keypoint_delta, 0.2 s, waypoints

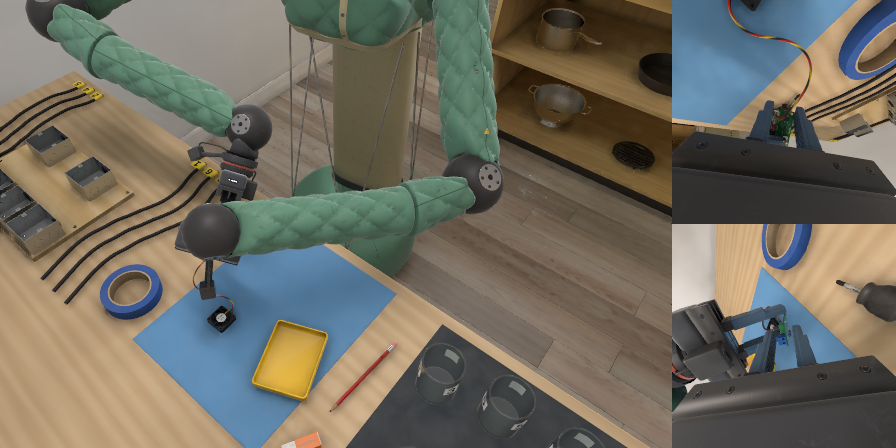R -226 748 615, -29 68 -67, -16 66 74, 25. L -242 769 586, -25 85 47, -94 -33 9, 29. Camera 847, 0 76 65, 100 0 0

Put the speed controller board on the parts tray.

R500500500501495495499504506 L500500500527509498473491503
